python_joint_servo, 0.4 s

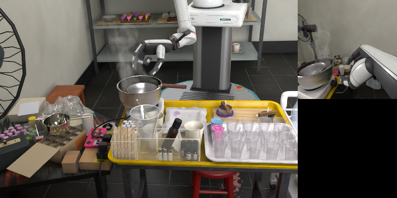R joints 15 63 137 63 -113 89, 520 -202 142, 77 -13 -63, 19 -89 41, 34, tips 22 28 176, 22 105 178, 9 62 105, -14 57 94, -30 55 85. Torso joints 418. Base. Camera 1780 273 661, -84 -31 -44, -32 95 -5
arm.servo_j([0.257, 1.095, 2.385, 1.097, -1.971, 1.552])
arm.gripper.move(0.034)
arm.move_thumb(0.022, 0.028, 0.176)
arm.move_index(0.022, 0.105, 0.178)
arm.move_middle(0.009, 0.062, 0.105)
arm.move_ring(-0.014, 0.057, 0.094)
arm.move_little(-0.030, 0.055, 0.085)
torso.move(0.418)
base.move(0.000, 0.000, 0.000)

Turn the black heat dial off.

finish()
